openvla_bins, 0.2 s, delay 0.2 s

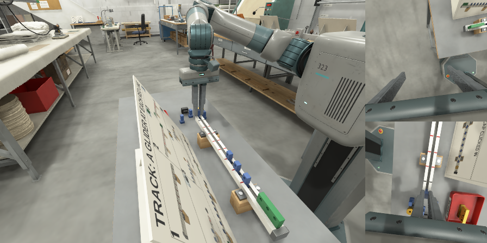R 60 -40 665, 3 83 55, -96 18 -21, 11. L 360 155 66, 3 83 55, -23 -53 82, 128. Base. Camera 416, -3 -83 -55

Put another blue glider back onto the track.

131 134 118 128 128 128 1 128 128 128 128 128 128 255 128 128 128
